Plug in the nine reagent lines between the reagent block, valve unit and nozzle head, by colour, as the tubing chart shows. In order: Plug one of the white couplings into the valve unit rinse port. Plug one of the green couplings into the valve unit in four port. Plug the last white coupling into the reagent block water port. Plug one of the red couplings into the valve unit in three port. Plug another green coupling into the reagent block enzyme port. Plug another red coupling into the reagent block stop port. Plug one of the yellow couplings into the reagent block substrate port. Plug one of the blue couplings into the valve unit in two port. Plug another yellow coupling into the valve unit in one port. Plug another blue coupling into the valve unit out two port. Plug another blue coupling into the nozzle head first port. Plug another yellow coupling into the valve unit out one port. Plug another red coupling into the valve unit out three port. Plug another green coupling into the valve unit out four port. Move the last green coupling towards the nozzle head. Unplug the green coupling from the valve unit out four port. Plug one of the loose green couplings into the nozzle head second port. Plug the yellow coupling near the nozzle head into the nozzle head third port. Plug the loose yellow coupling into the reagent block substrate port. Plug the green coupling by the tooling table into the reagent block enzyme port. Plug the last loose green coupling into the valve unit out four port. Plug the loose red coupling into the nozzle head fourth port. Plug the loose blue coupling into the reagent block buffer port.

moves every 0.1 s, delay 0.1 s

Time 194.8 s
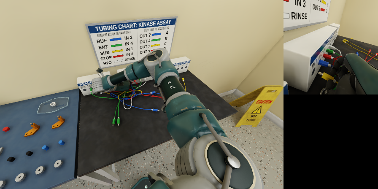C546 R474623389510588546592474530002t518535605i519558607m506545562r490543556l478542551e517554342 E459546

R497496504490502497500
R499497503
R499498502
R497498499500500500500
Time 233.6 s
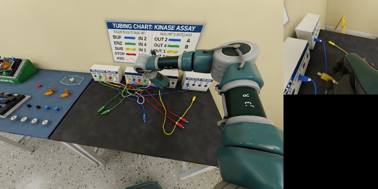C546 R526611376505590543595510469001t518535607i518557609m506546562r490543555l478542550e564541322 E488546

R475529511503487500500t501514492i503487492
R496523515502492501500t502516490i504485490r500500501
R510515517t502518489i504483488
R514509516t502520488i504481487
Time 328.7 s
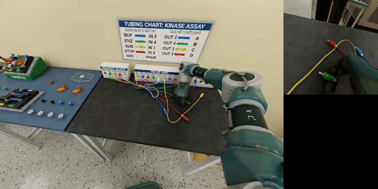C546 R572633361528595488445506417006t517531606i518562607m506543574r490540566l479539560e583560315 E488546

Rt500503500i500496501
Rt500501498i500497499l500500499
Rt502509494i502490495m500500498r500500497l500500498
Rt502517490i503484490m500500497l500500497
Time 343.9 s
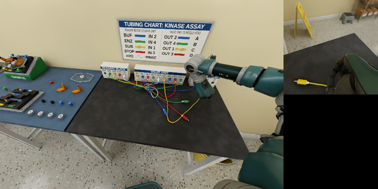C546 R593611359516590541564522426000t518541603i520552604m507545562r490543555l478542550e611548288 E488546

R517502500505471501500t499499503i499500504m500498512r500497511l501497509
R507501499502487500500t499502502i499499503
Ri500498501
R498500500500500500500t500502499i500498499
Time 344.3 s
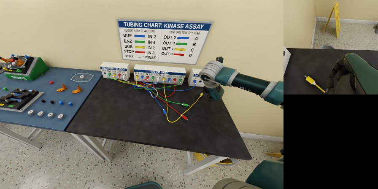C546 R599612360499588548584527453000t517540606i519552608m507543573r490540565l479539559e617551279 E488546

Rt501502499i501497498m500501498r500500498l500500498
Rm500500497r500500497
R499499498500501500500r500500498l501500498
R491496499499507499500t500499499i500500499
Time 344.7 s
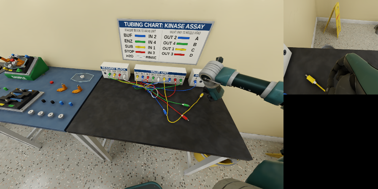C546 R599612360499588548584527453000t518540606i520552608m507543572r490540564l478539557e617551279 E488546

R482493499498516499500t500494501i499507500m500500501r500500501l500500501
R471492500496526498500t500490500i498512500m500500503r500500502l500500502
R464494500494533498500t500491500i498511500
R459498500493538499500t500494500l500500502
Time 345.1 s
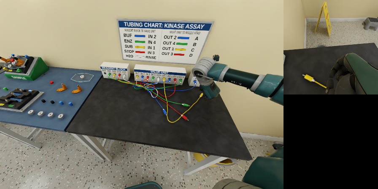C546 R591610360514589543568523430004t518533606i518561608m507543573r490540565l479539558e607547294 E488546

R458502499493540500500r500500501l500500501e458494544
R458508498493541501500e458495538
R459513499494541502500e461503532
R461518499494539503500
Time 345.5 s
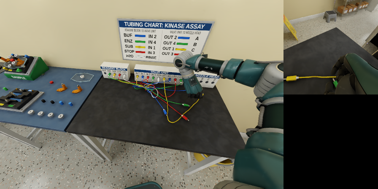C546 R574612358533593519517514402009t518529606i518565608m507543574r490540566l479539560e590546310 E488546

R464521499495535504500
R472520499497528504500
R480516499498520503500
R489509499499511502500
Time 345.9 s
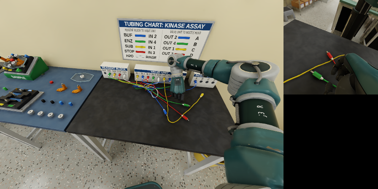C546 R561620358533594497471507405009t518529606i518565608m507543574r490540566l479539560e582552315 E488546

hold
hold
hold
R509503495501500500500
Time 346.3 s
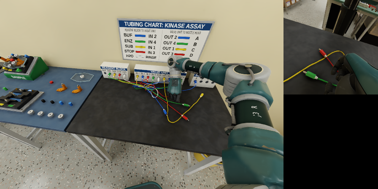C546 R559621358531595494465506407009t518529606i518565608m507543574r490540566l479539560e582553315 E488546

R518508491
R525512488
R524515488
R515517492
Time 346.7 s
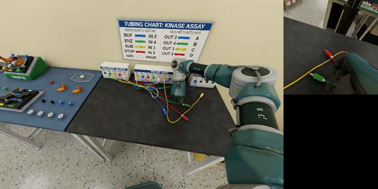C546 R567625354531595495465507407009t518529606i518565608m507543574r490540566l479539560e589555311 E488546

R505517496
R500514499
R499510499
hold
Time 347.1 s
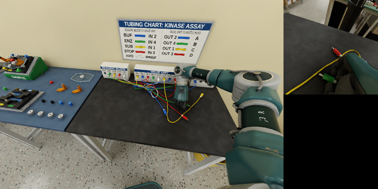C546 R570632353531595495465507407009t518529606i518565608m507543574r490540566l479539560e589557311 E488546

hold
Ri500501501
hold
Rt500503500i500499501
R500502499t500505500i500496501
hold
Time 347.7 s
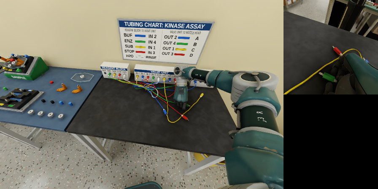C546 R570633353531595495465506407008t518531607i518564607m507543574r490540566l479539560e589558312 E488546

Rt500503500i500496501
Ri500496501
Rt500498500i500501501
Rt501505496i501495497m500500499r500500499l500500499
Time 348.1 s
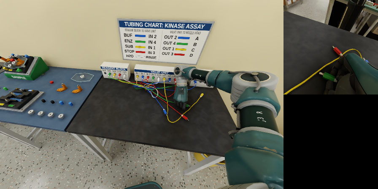C546 R570633354531595495465506407002t518534607i518559607m507543574r490540566l479539560e589558312 E488546

Rt502514492i503488493m500500497r500500497l501500497
Rt502519488i503483490
Rt502517490m500500497r500500497l501501497
R499500498t503518490i501483491m500500497r500500497l501500497
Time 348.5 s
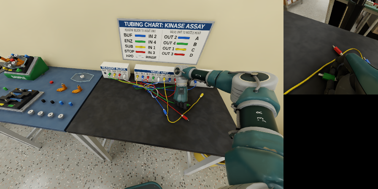C546 R570633353531595495465506407000t517536604i521557605m507543571r490540563l479539557e588558312 E488546

Rm500500497r500500497l500500498
Rm500500497r500500497l500500498
Rm500500497r500500497l500500498
R499500499
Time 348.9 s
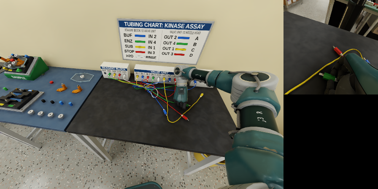C546 R570633353531595495465506407000t517536605i519557606m507543568r490540560l479540554e588558312 E488546

R499495499m500500497r500501498l500501498
R499487499501500500500
R503475499502495499500t503516490i503485490m500501498r499501498
R508467499502488498500t502512493i502488493m500501498r499501498l500501499
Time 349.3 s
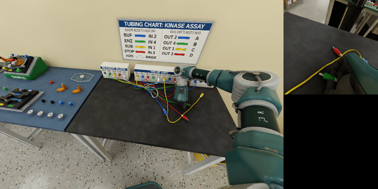C546 R570630353531595496465507406000t517536605i519557606m507543564r491541557l479541552e590555310 E488546

R517465500503476497500t502508496i502492496m500501498
R525468501504466496500t502507497m500501498r500501499l500501499e514478487
R530474501505461496500i496493496m500501499r500502499
R532479501506460497500t502510495i499491495
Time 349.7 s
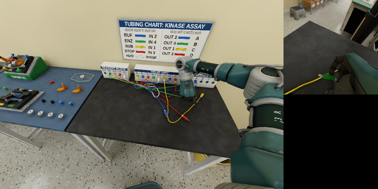C546 R578616355533593514504513401001t518535606i520557607m507545562r490542556l478542551e597547305 E488546

R533484501506460498500t502514493i501489494m500500501r500501500
R535489500506460499500t503516491i503488493
R537495499507461499500t502519488i503486491
R539500499507461501500t501522486i503485490
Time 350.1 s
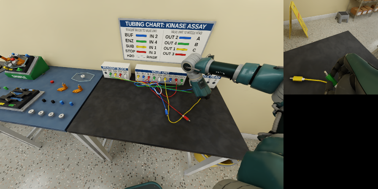C546 R591610357519590538559521422000t520538605i520552604m507545563r490543556l478542550e612546289 E488546

R531505502507460503500t501515491i503487493
R526509505506462502500
R517510509504473501500t498499503i499500504m499499512r500497511l501497509
R508506507502487501500t498502502i500500503
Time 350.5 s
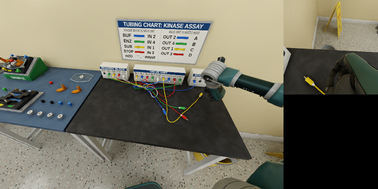C546 R602613360491587549589529465000t519541604i520551605m507545563r490543556l478542551e620553272 E488546

Rt499500500i500500501r500498508
Rt501511494i502491494m500501500r500501500l500501500
Rt501511493i502490493m500500497r500500497l501500497
Rt500506497i501495497r500500497l501501497
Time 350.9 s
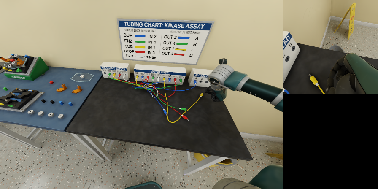C546 R603614361487586549591530472000t518541606i519551607m506544573r490541565l479539558e620553271 E488546

Rt500501499i500499500m500500497r500500497l501500497
Rm500500497r500500497
Rt500501499l500500498
R491496497499506499500t500499499i500501499l500500499
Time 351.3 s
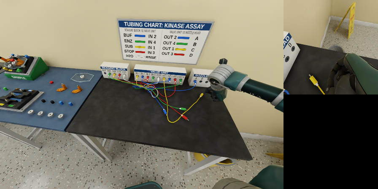C546 R603614361487586549591530471000t518540606i519552608m506544569r490540561l479539555e620553271 E488546

R480492495498514498500t500494500i499507500m500500502r500500502l500500502
R466489493496525497500t500490501i499512501m500501503r500500504l500500503
R456489491494534497500t500489502i499512501m500501503
R449493490493539497500t500493501m500500502r500501503l500500502
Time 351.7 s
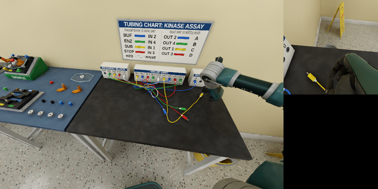C546 R594611359502588547581526447005t518533606i518561608m506544571r490540563l479539557e613548286 E488546

R447498489492542498500t500498500i499503500m500500502r500500502l500500502e458488553
R447505488492543500500t500500499m500499503e455490548
R447511488492543501500m500499502l500500502e456495541
R449517488492541502500e462507533
